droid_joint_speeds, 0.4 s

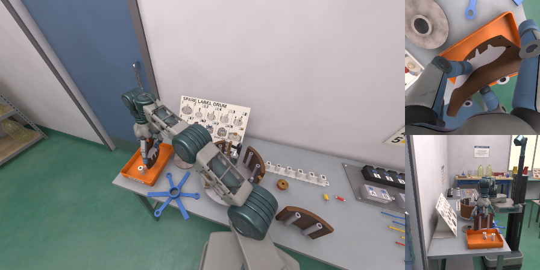R joints -31 -35 54 35 -2 92 -33, 410 560 183, 0 -1 -100, -19 98 -1, 10, tips 0 -14 157, 98 0 155, 0 15 156, -97 0 156. Torso joints 585. Base. Camera 18 187 739, 68 20 -71, 28 -96 0

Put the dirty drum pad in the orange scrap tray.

[0.18, -0.24, 0.17, 0.18, 0.09, -0.33, -0.11, 1.00, 0.000, 0.000, 0.000, 0.000, 0.000, 0.000, 0.000, 0.000, 0.000, 0.000, 0.000, 0.000, 0.000, 0.000, 0.000, 0.000]
